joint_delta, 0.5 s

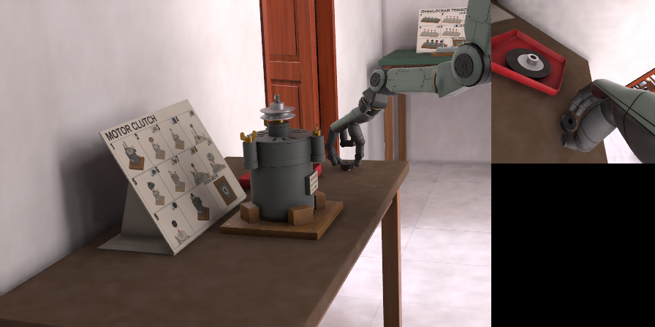R joints 22 5 80 16 -51 -28, 580 -135 31, -1 0 -100, 100 -1 -1, 49, tips 19 22 149, 31 90 150, 9 90 150, -13 49 80. Torso joints 758. Camera -480 1599 539, 62 -75 -24, -78 -63 -7

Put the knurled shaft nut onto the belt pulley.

R500502480504520493498t500502500i500498500m500498500r500500500
